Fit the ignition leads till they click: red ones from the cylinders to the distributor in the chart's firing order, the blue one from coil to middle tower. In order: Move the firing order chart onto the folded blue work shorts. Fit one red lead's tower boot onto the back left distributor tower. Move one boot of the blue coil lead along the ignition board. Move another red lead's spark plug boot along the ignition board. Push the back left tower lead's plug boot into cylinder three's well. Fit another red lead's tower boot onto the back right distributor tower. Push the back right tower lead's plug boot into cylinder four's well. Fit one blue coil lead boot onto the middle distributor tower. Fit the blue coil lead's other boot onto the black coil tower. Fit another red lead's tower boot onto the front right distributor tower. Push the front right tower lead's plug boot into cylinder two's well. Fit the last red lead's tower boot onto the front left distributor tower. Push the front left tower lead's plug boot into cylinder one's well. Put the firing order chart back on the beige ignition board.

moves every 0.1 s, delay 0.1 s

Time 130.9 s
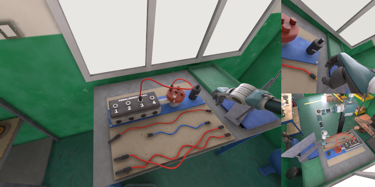C548 R617639355516599503517494598031t515524625i523570625m506570625r490541566l479539560e621556256

R500537498498503498500
R500530499499502498500
R500522500499502498500
R499511500
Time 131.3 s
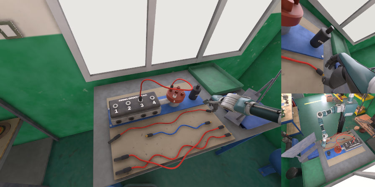C548 R619654355519598499522496598031t515524625i523570625m506570625r490541566l479539560e618561263

R498503499
hold
hold
R499505502
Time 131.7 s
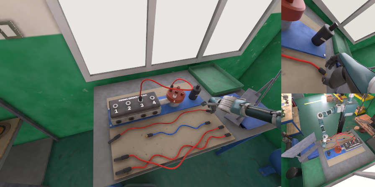C548 R619658355520598499523497597031t515524625i523570625m506570625r490541566l479539560e617562265

R499511505500500499500
R498513504
R498511502
R500510499
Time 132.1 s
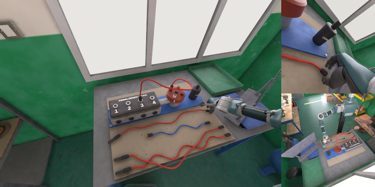C548 R618662356521598499523497597031t515524625i523570625m506570625r490541566l479539560e616564268

R499509499
R499506499
hold
hold
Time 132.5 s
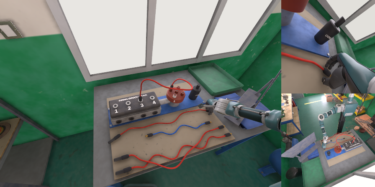C548 R619665357521598499523496597032t515523625i523570625m506570625r490541566l479539560e615566270

R499502499t501507500i500495500m500495500
hold
Ri500495500m500495500
R500503499t501509499i500495500m500495500
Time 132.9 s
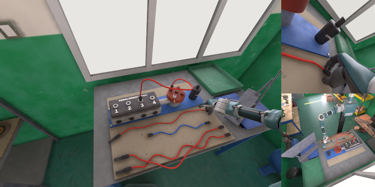C548 R619665357521598498523497597026t514524625i523565625m506566625r490541566l479539560e615566270

Ri500495500m500495500
Rt502509499i500495500m500495500
Rt502510499i500495500m500501500
Rt502510499i500494500
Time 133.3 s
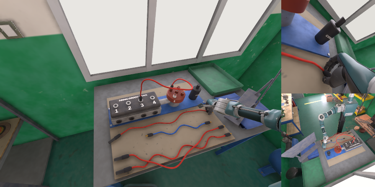C548 R619665357521598498523497597020t513525625i524560626m506560625r490541566l479539560e615566271

R500502499i500496500
R499501498t502514496i499496498m500494498r500500499l500500499
R499500497t503523492i498492496m500488496r500500497l500500498
R499497497t505530488i497487494m499486494l500500497
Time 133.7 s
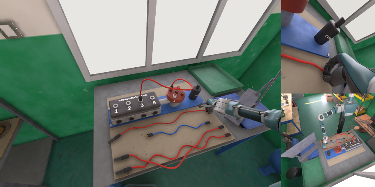C548 R618665357521598499523496597013t513531625i524559626m506560625r490541565l479539559e615566270

R499489498m499488495r500500497
R498480499t504524491m499489495r500500497l501501497
R496474499501500504500t503519494i498488496m500491497r500500497
R493473498503501508500r500500497l501501498
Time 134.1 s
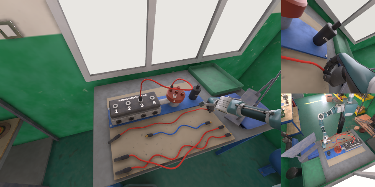C548 R618660357521598499523496597012t514532624i523559626m506560625r490540561l479539555e616564268

R490471498505502513500r500500497l500500498
R488470498506502516500t503520493l500500498
R487468498506502517500
R486468498506502518500r499501498l500501498
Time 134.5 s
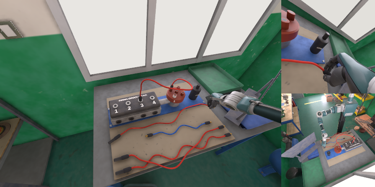C548 R613648357501600506526494596013t514531625i523559626m506559625r490540558l479540553e619560260

R486468499506502518500
R486469499506502518500
R486470499506502518500r500502499l500501499
R485471499507503518500
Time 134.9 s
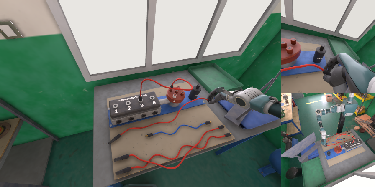C548 R607635357476596515531493595013t514531625i523559626m506559625r490541557l479541551e622558251

R483474501507503517500
R481477504506502517500
R480481508506502518500
R478485511506502518500
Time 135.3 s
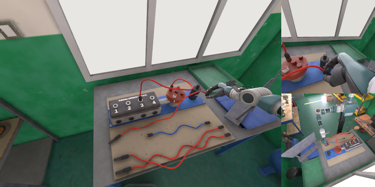C548 R600624359454585525536492593013t514531625i523559626m506559625r490543556l478542551e623558247

R476489513506502518500
R474491515506502518500
R473493517507503518500
R472494519507503518500
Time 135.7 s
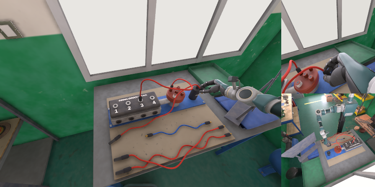C548 R590619366435568533540494591013t514531625i523559626m506559625r490543556l478542551e622559250

R473496519506502517500
R473496519506502517500m499491496
R473498519506502517500
R473499520506502518500
